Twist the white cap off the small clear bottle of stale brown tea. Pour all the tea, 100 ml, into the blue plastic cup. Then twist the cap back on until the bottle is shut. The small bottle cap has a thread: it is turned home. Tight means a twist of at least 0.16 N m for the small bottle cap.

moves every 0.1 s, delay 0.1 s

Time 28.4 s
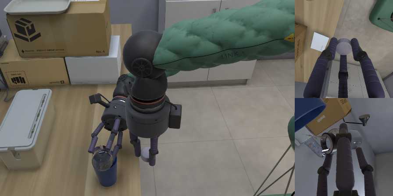C540 R469641362476516404597498475059e564595425 L497615340501600500563500578031e581532324

hold
hold
hold
R504497500
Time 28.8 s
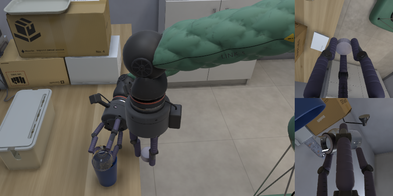C540 R469640362476516404597498475059e564595425 L497615340501600500563500578031e581532324

R505497500
hold
R505497500
hold
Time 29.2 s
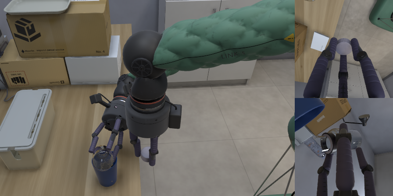C540 R469640361476516404597498475059e564594425 L497615340501600500563500578031e581532324

hold
hold
hold
hold
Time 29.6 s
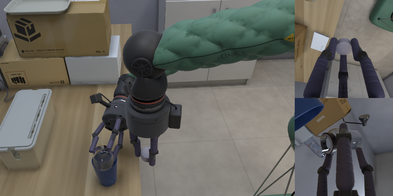C540 R470640362476516404597498475059e564593426 L497615340501600500563500578031e581532324

hold
hold
hold
hold
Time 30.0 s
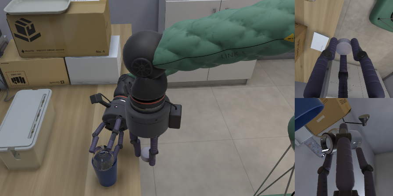C540 R470640362476516404597498475059e564593426 L497615340501600500563500578031e581532324

hold
hold
hold
hold
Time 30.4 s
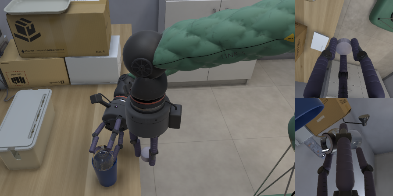C540 R470640362476516404597498475059e564593426 L497615340501600500563500578031e581532324

hold
hold
R504498499502499503500
R506499498504498507500
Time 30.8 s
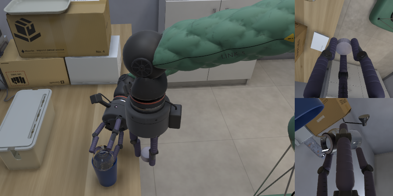C540 R470640362476516404597498476059e564593426 L497615340501600500563500578031e581532324

R509501495508496514500
R513502493512494521500
R515503492517491530500
R517504493521488537500
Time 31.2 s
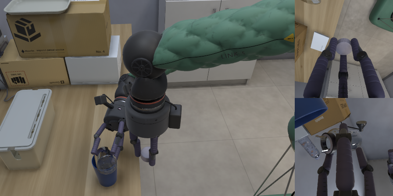C540 R473642359478524406596525484059e563586426 L497615340501600500563499578031e581532324

R518504494523485542500
R517503496524483545500
R515501500523481546500
R512500504523479545500
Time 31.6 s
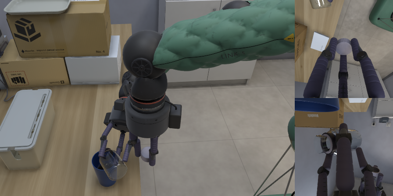C540 R477643358479537409578562507059e564575427 L497615340501600500563499577031e581532324

R509498507521478544500
R508497508521477543500
R508496506520476542500
R511495503519476541500
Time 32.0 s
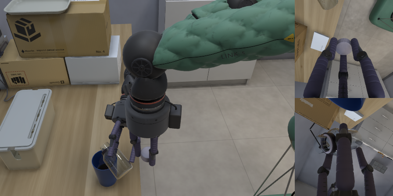C540 R479643360480550415532585542059e565567428 L497615340501600500563499578031e581532324

R516495496519476540500
R521494489518476539500
R528493481518477538500
R533492474518477536500e512464487
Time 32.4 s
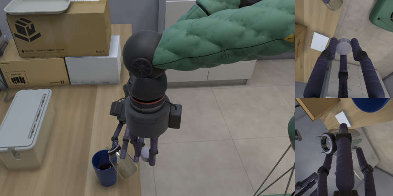C540 R485642357478558421484577561059e567558426 L497615340501600500563499578031e581532324

R536492471517478535500e512463486
R536493470517478534500e513467484
R533494473515480531500e515474485
R529494476513483526500
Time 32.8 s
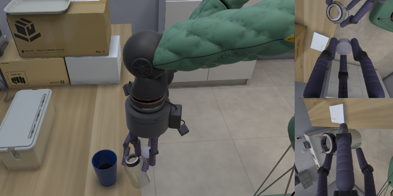C540 R494640348474563426449556566059e572546422 L497615340501600500563499578031e581532324

R522495483509487520500 L501498500
R516496488506491514500
R510497493
hold
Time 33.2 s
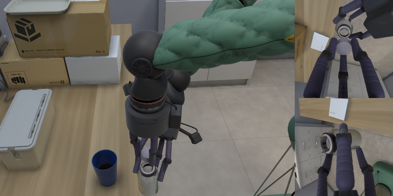C540 R500639343471564429433540563059e575542419 L497615340501600500563499577031e581533324

hold
hold
hold
hold
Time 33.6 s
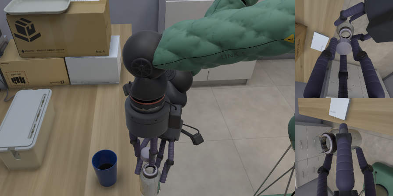C540 R500639343471564429432539563059e576542419 L497615340501600500563500578031e581532324

hold
R500499501
R499499501
hold
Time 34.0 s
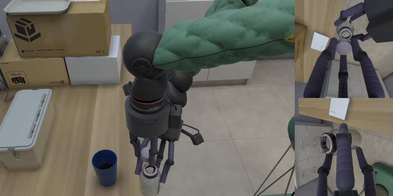C540 R500640343471564429432539563059e575542419 L497615340501600500563500578031e581532324

hold
hold
hold
hold
